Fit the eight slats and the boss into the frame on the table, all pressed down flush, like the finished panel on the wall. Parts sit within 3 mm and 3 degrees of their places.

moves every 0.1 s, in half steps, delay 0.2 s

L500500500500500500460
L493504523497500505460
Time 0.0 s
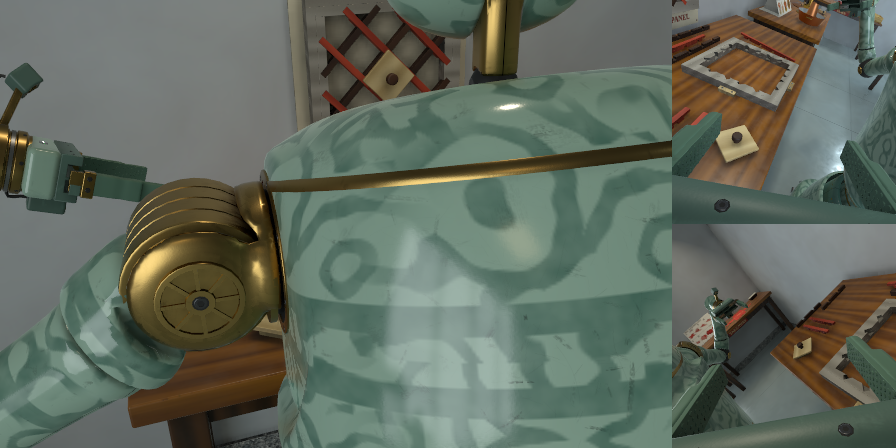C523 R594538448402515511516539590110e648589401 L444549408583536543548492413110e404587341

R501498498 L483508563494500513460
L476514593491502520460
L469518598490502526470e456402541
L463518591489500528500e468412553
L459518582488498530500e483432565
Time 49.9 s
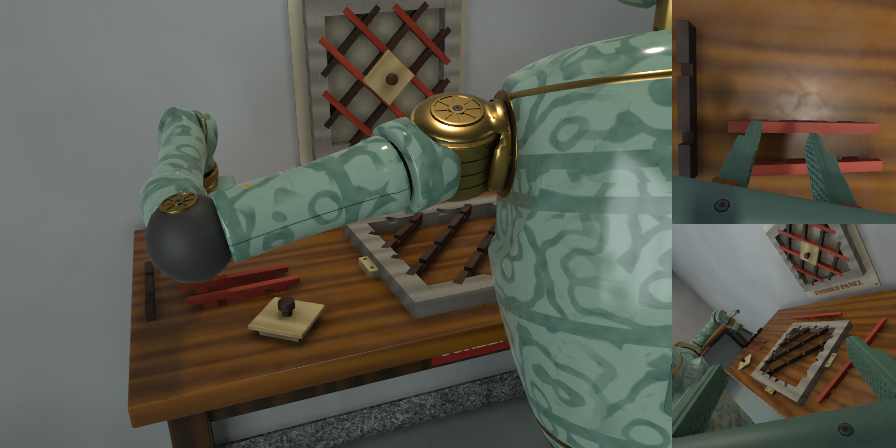C523 R673538486407515533537539584110e714589427 L434600474497596530599498515040e457558389

L411500458497484501500
L430500467499488502500
L458500480499492502500
hold
hold
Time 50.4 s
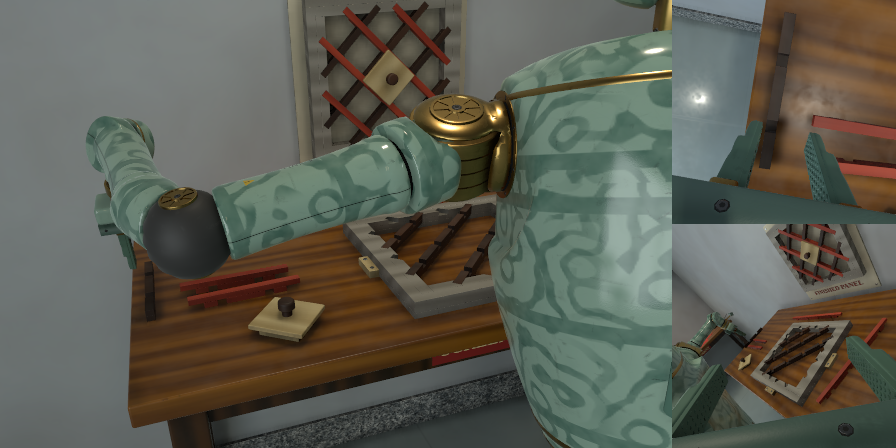C523 R673538486407515533537539584110e714589428 L414600465494596528596499526040e457556389

L500498500
L499502502
L495522511
L491544524500498500500
Re500498500 L486560533e492516531
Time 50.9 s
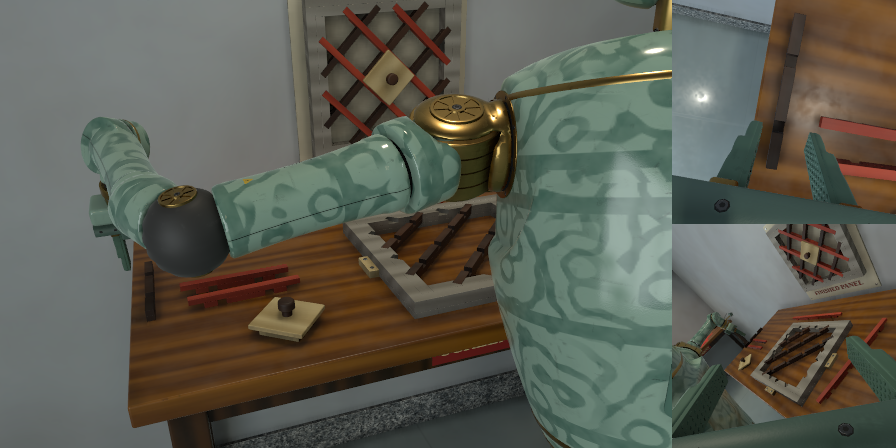C523 R673538486407515533537539584110e714589428 L413602466493596527596499527040e456556390

L487564536500496500500
L490556531
L492542521499498502500
L495522511501498503500
hold
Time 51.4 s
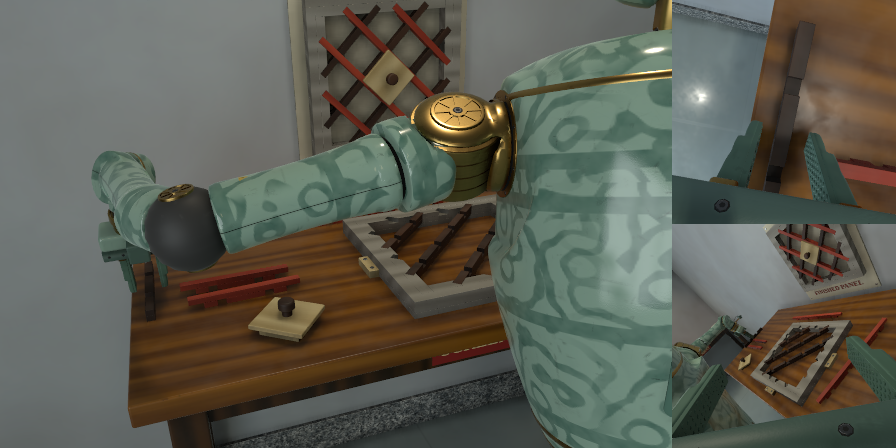C523 R673538486407515533537539584110e714589427 L410616474492596527596499529040e454558398

L500500500
L500500500500500500460
hold
hold
L501500498
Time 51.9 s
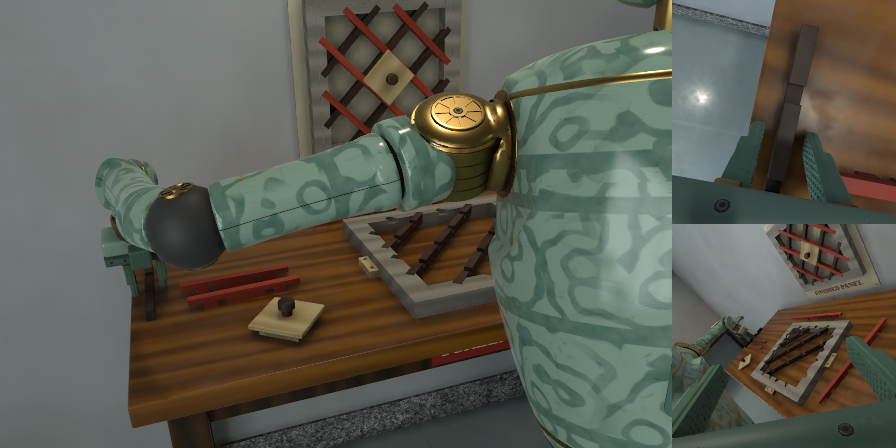C523 R673538486407515533537539584110e714589427 L410617474492596527595500530013e454559399

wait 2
L500470500
L503436504e498490499
L514416518500504500500e495482506
L529418536500510500500e493482519
L552448558500514500500
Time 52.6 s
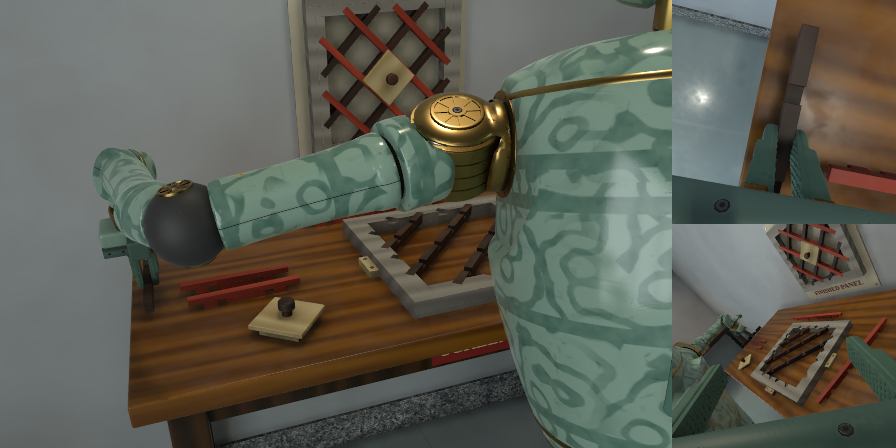C523 R673538486407515533537539584110e714589428 L411609475492596527595500530013e454557399

L572476572500518500500
L586498572500520500500
L591502570501520498500
L594504562501518498500
L600502556501518498500
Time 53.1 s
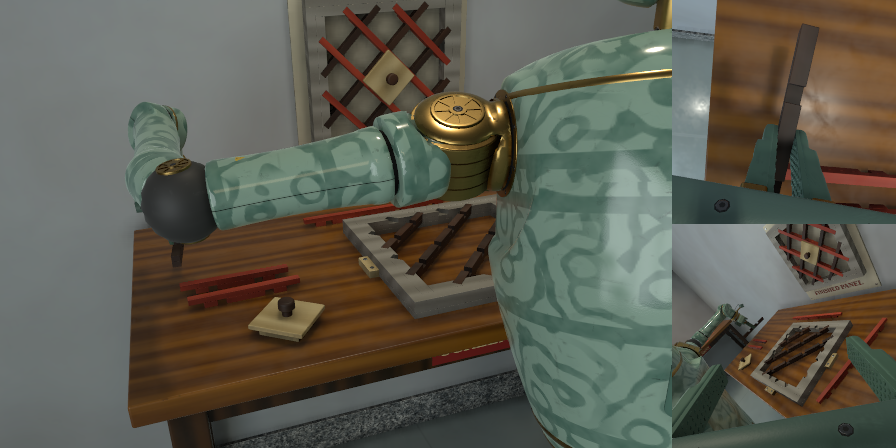C523 R673538486407515533537540584110e714589427 L427600491495596528599501515013e451552407

L603502549501518498500
L607502540501520498500
L610502530500518500500
L611500522500518500500
L610500515501516498500
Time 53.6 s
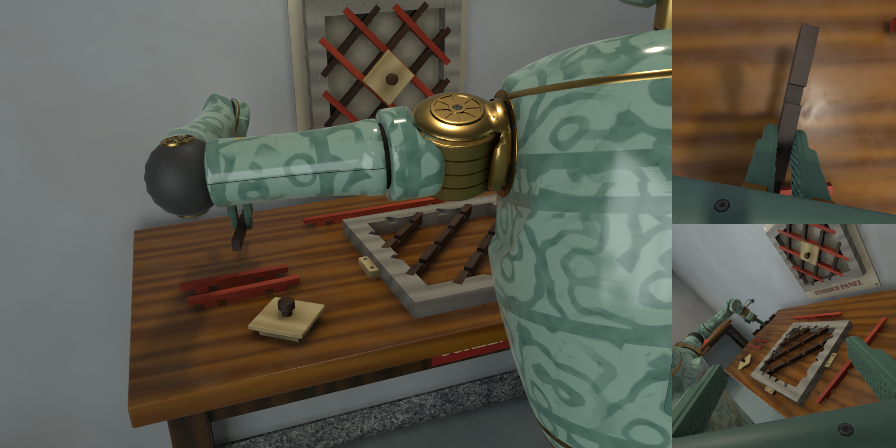C523 R673538486407515533537539584110e714589427 L454601504500596528600500499013e450548417

L613502509501516498500
L615502501501514498500
L614500497501514498500
L613500491501514498500
Re500502500 L614500488500514500500e509476555
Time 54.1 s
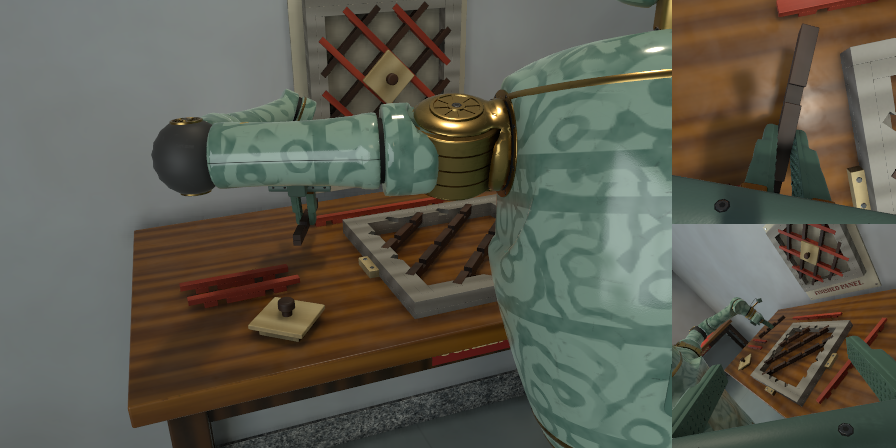C523 R673538486407515533537539584110e714589427 L484602506504596528599500485013e451545426

L614500483500512500500e511470561
L611498482501512498500e517468566
L610502479499512497500e525474574
L610500477499512497500
L611500475500512500500
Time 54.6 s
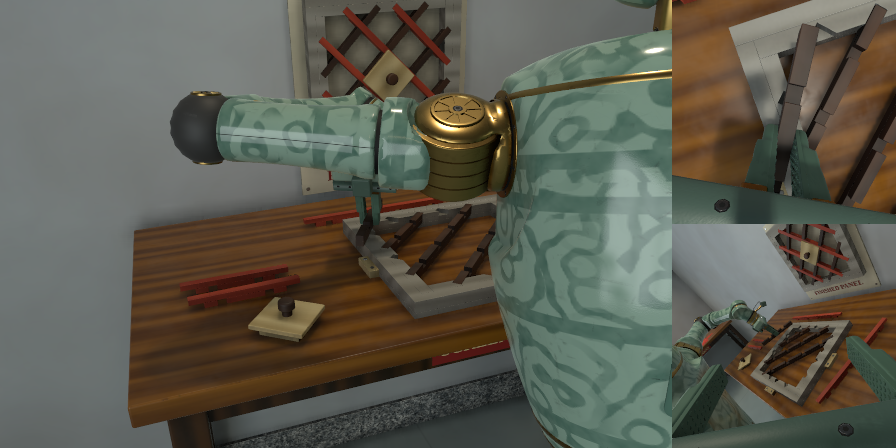C523 R673538486407515533537539584110e714589428 L513602502507596527597500474013e455538443

L612500474500512500500
L612500474501512498500
L611500471501510498500e572484596
L609500470501510498500e588484595
L609500470499510497500e596490588
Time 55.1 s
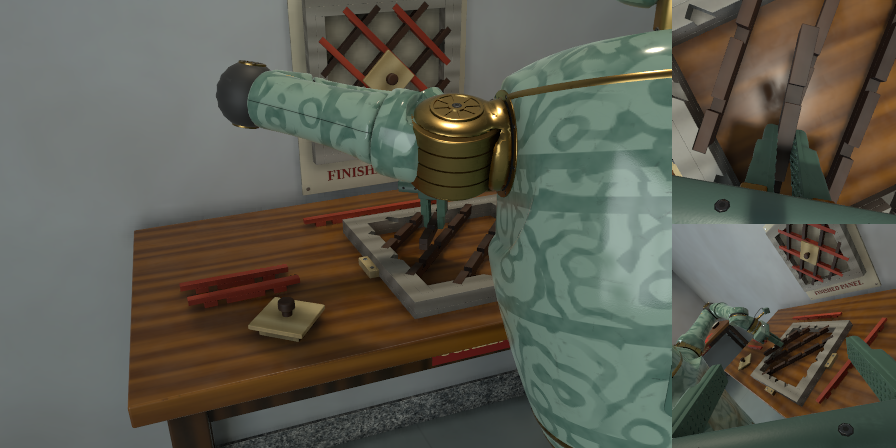C523 R673538486407515533537540584110e714589427 L542603495510596526593500464013e470533468

L611500471501512498500e603496582
L607500471500510500500e612500573
L590500474500508500500e596502554
L569500482501506498500e570502535
L538500489501504498500
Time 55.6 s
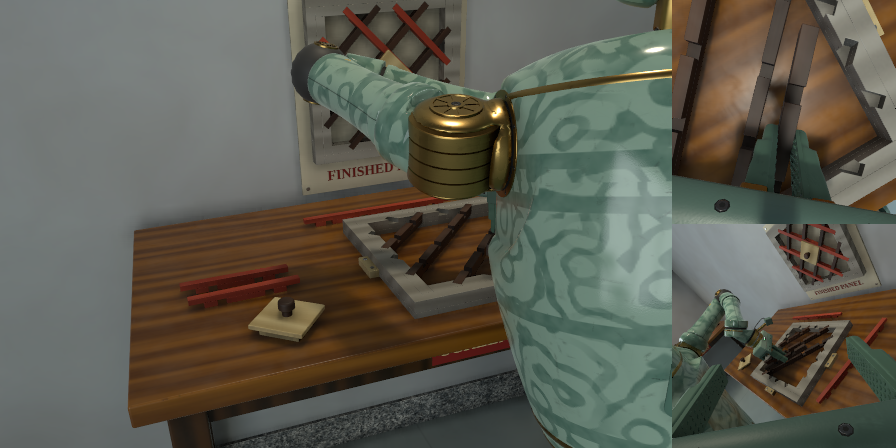C523 R673538486407515533537539584110e714589427 L570603487512596525590501456013e497532488

hold
L500498500
hold
hold
hold
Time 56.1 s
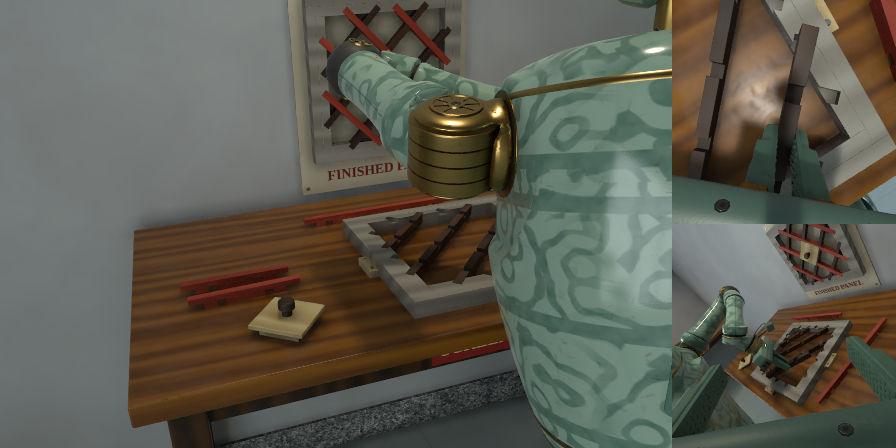C523 R673538486407515533537539584110e714589427 L577604485513596525589500454013e502532490

hold
L499498502
hold
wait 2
L495512496492500503500
L493524492487500505500
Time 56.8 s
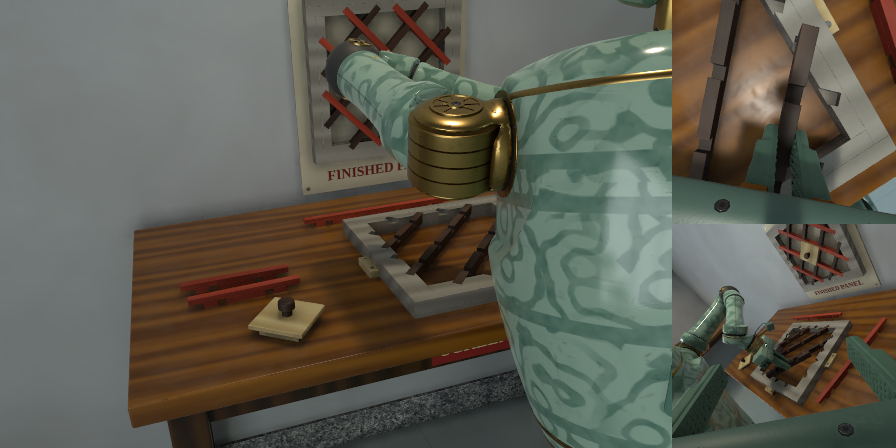C523 R673538486407515533537539584110e714589427 L577603486513596525589500454013e502532490

L494530495489500504500
L497528496495500502500
L501518498499504502500
L504506500500506500500
L509502509503504499500
